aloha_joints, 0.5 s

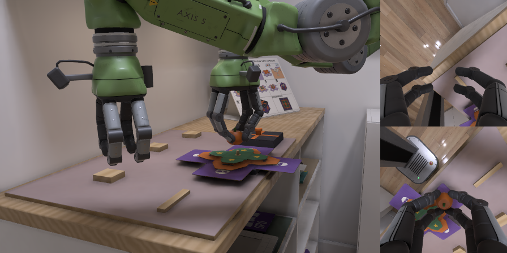R joints -54 -5 58 62 115 155 123, 336 161 976, -1 -1 -100, 70 71 -1, 13, tips 20 -13 146, 18 16 146, -18 9 145, -18 -6 144. L joints 33 -22 84 49 124 143 -132, 418 422 984, 0 -1 -100, 73 -69 1, 38, tips 19 27 130, 18 -27 131, -18 -27 131, -18 27 130. Torso joints 786. Base. Camera 112 828 1124, 43 -88 -18, -90 -43 -2
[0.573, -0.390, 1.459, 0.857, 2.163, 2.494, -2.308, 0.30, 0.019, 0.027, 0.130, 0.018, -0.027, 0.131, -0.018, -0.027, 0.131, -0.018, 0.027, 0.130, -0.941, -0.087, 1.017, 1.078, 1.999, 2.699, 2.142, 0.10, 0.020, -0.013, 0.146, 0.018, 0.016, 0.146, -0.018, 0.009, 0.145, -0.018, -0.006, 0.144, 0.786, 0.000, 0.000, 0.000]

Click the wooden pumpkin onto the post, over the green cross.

[0.574, -0.387, 1.458, 0.855, 2.164, 2.493, -2.310, 0.30, 0.019, 0.027, 0.130, 0.018, -0.027, 0.131, -0.018, -0.027, 0.131, -0.018, 0.028, 0.131, -0.941, -0.085, 1.016, 1.076, 1.998, 2.698, 2.143, 0.00, 0.017, 0.002, 0.139, 0.020, -0.004, 0.136, -0.016, 0.000, 0.142, -0.016, 0.000, 0.141, 0.786, 0.000, -0.001, -0.001]
